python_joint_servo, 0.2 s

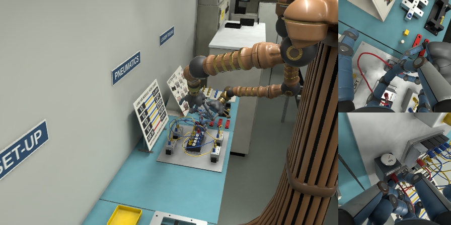R joints -55 -31 70 86 83 -64 -85, 500 -434 78, 53 58 -63, 46 43 78, 0, tips 0 32 135, 16 6 180, 0 -25 85, -10 4 177. L joints -19 71 -113 58 -88 31 -29, 550 -428 168, 0 -50 -87, -27 -83 48, 0, tips 0 7 165, 116 0 177, 1 -7 164, -123 0 175. Torso joints 655. Base. Camera 252 1447 1071, 22 -87 -44, -97 -26 2
right.servo_j([-0.956, -0.535, 1.224, 1.495, 1.447, -1.116, -1.475])
right.gripper.move(0.000)
right.move_thumb(0.000, 0.032, 0.135)
right.move_index(0.016, 0.006, 0.180)
right.move_middle(0.000, -0.025, 0.085)
right.move_ring(-0.010, 0.004, 0.177)
left.servo_j([-0.340, 1.235, -1.973, 1.005, -1.531, 0.542, -0.507])
left.gripper.move(0.000)
left.move_thumb(0.000, 0.007, 0.165)
left.move_index(0.116, 0.000, 0.177)
left.move_middle(0.001, -0.007, 0.164)
left.move_ring(-0.123, 0.000, 0.175)
torso.move(0.655)
base.move(0.000, 0.000, 0.000)

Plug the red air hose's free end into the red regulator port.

right.servo_j([-0.963, -0.532, 1.226, 1.486, 1.440, -1.111, -1.476])
right.move_thumb(0.000, 0.041, 0.109)
right.move_index(-0.002, 0.000, 0.171)
right.move_middle(0.000, -0.023, 0.101)
right.move_ring(0.005, 0.000, 0.168)
left.servo_j([-0.341, 1.235, -1.972, 1.004, -1.530, 0.543, -0.508])
left.move_thumb(0.000, -0.016, 0.142)
left.move_index(0.115, 0.000, 0.177)
left.move_middle(0.000, 0.024, 0.131)
left.move_ring(-0.129, 0.000, 0.170)
